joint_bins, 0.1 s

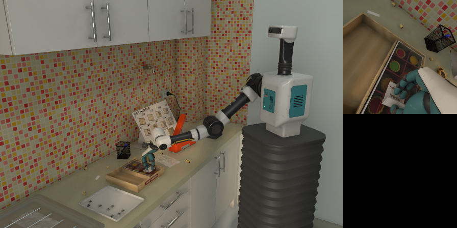R joints 42 8 41 -15 -69 60, 589 -372 49, -9 19 -98, 47 -86 -21, 18, tips 16 30 123, 23 64 124, 6 64 124, -10 41 60, -21 40 54. Torso joints 438. Base. Camera 1025 1153 860, -34 -89 -29, -93 36 -2

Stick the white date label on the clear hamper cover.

127 127 131 128 127 128 55 128 127 129 128 128 128 128 128 128 128 128 129 128 128 128 128 128 128 128
